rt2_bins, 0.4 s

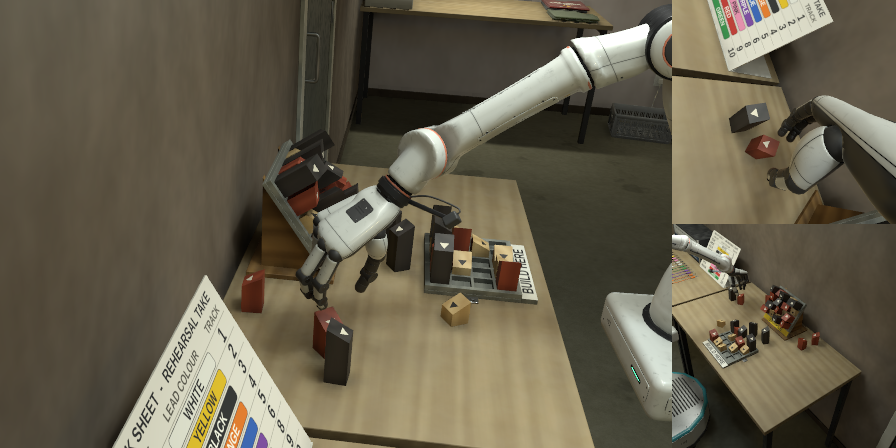R 699 11 124, 12 -21 -97, 83 55 -2, 66, tips 21 23 176, 34 110 178, 9 110 177, -14 57 93, -30 56 84. Base. Camera 698 1163 814, 1 -90 -44, -100 -4 6

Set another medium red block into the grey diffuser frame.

0 137 137 121 127 127 133 131 128 128 128 128 128 128 128 128 128 128 128 128 128 128 128 128 128 128
